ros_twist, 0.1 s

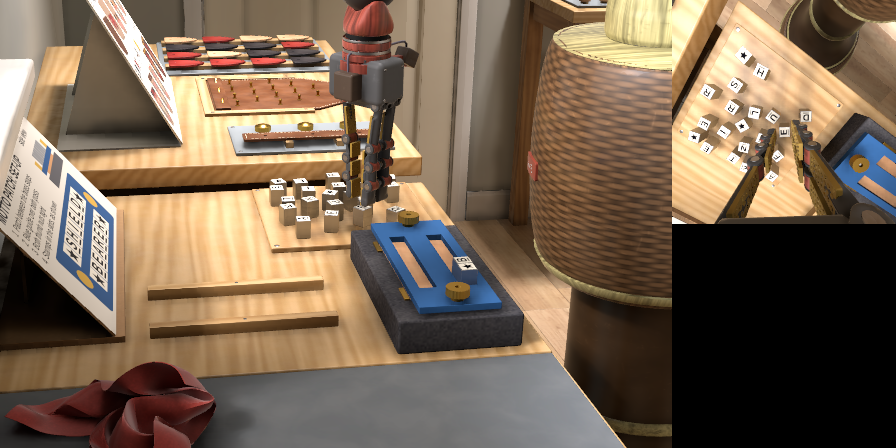R 454 117 57, 0 0 -100, -73 68 0, 24. Camera 527 1555 555, -2 -93 -36, -100 2 1

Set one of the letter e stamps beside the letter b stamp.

twist: {linear: {x: 0.009, y: 0.007, z: 0.004}, angular: {x: 0.00, y: 0.00, z: 0.00}}
gripper: {position: 0.024}
